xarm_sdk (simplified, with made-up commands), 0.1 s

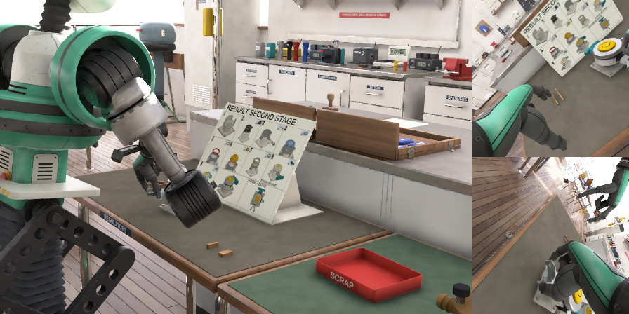R 367 106 70, 32 -5 -95, 14 99 -1, 29, tips 16 17 124, 17 76 125, 7 45 63, -10 43 56, -22 41 51. L 399 361 162, 0 1 -100, -97 26 0, 92, tips 15 7 124, 24 -101 125, 6 -100 125, -10 -40 66, -21 -39 60. Base. Camera -546 -1234 545, 65 72 -23, 74 -67 1
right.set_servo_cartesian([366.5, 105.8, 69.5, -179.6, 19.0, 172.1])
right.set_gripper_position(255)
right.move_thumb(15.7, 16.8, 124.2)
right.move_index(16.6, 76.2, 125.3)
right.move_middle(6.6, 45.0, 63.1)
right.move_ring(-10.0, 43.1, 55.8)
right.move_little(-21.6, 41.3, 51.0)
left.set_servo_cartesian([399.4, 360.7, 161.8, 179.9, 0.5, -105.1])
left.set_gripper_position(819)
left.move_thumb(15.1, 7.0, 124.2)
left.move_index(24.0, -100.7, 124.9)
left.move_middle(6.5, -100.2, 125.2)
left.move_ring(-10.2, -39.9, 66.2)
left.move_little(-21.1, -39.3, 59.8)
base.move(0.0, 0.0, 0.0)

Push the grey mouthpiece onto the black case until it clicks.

right.set_servo_cartesian([371.1, 101.5, 68.5, -179.5, 18.9, 175.1])
right.set_gripper_position(114)
right.move_thumb(20.9, 61.7, 107.6)
right.move_index(21.3, 32.7, 108.0)
right.move_ring(-10.1, 43.4, 55.6)
right.move_little(-21.2, 41.3, 51.0)
left.set_servo_cartesian([400.3, 360.4, 161.5, 179.8, 0.5, -105.1])
left.set_gripper_position(824)
left.move_thumb(15.0, 7.0, 124.2)
left.move_middle(6.5, -100.4, 125.2)
left.move_ring(-10.3, -40.0, 66.1)
left.move_little(-20.8, -39.3, 60.0)
